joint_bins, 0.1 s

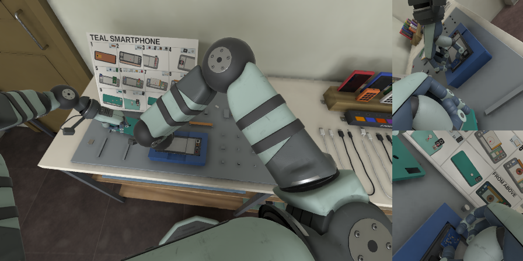R joints 112 -7 52 104 66 19 46, 477 -6 46, 3 13 -99, 91 -41 -3, 14, tips 15 21 91, 15 57 91, 6 38 54, -8 36 48. L joints 114 9 -1 69 -50 -47 -75, 533 136 85, 0 -1 -100, 22 98 -1, 0, tips 18 -37 67, 15 -41 105, 5 -36 62, -8 -33 56. Torso joints 761. Base. Head -18 57. Camera 122 -20 630, 51 -17 -84, -31 -95 0

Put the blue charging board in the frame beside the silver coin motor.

128 128 128 128 128 128 128 0 128 128 128 128 128 128 128 128 128 128 128 128 128 128 128 128 128 128 128 0 128 128 128 128 128 128 128 128 128 128 128 128 128 128 128 128 128 128
